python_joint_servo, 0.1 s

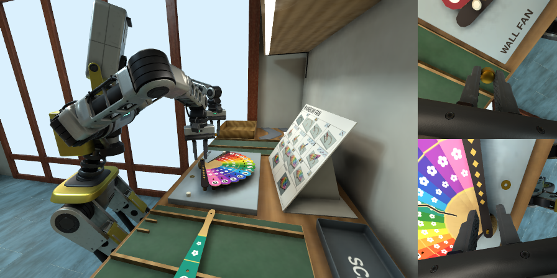R joints 118 25 -115 108 -68 72 -22, 395 -72 918, 0 0 -100, -100 -9 0, 26. L joints 122 36 -126 92 116 -75 131, 482 198 938, 0 0 -100, -100 6 0, 20. Torso joints 333. Base. Camera 389 -778 1186, 6 96 -27, 100 -7 -4
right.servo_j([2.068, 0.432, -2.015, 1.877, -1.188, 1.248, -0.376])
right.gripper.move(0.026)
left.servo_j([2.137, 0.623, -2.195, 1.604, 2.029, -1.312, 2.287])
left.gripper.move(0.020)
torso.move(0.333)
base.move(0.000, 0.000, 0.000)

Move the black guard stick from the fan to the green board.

right.servo_j([2.053, 0.415, -2.028, 1.855, -1.196, 1.232, -0.309])
right.gripper.move(0.025)
left.gripper.move(0.000)
